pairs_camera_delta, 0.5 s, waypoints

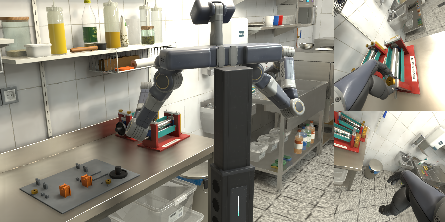R 571 -131 1989, 3 97 26, -35 -23 91, 70, tips 15 4 124, 24 89 126, 6 89 125, -10 41 65, -22 39 59. L -72 46 2051, 3 97 26, -10 26 -96, 18, tips 15 -30 124, 24 -64 125, 6 -64 124, -10 -43 56, -22 -42 50. Base. Camera 768, -3 -97 -26

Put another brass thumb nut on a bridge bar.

R: position x=+0 y=+0 z=+0 grip=+1 thumb thumb_x=+0 thumb_y=+0 thumb_z=+0 ring ring_x=+0 ring_y=+0 ring_z=-1 little little_x=+0 little_y=+0 little_z=+0 | L: position x=+1 y=+0 z=+0 rotation rx=+0.0 ry=+0.1 rz=+0.0 grip=+11 thumb thumb_x=+0 thumb_y=+7 thumb_z=+0 index index_x=+0 index_y=-8 index_z=+0 middle middle_x=+0 middle_y=-7 middle_z=+0 ring ring_x=+0 ring_y=+0 ring_z=+0 little little_x=+0 little_y=+0 little_z=+0 | base forward=+0 left=+0 turn_left=+0.0
